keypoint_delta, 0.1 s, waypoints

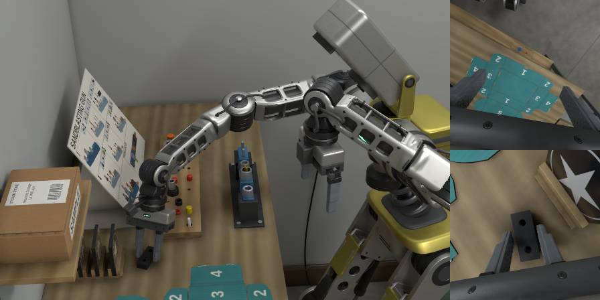R -227 1225 1417, -13 93 -35, -94 0 35, 36. L 162 889 1214, 0 100 0, 32 0 -95, 110. Camera 1244, -2 55 84, 100 3 0

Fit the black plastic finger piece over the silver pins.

R499499500490501505512501497 L500501500
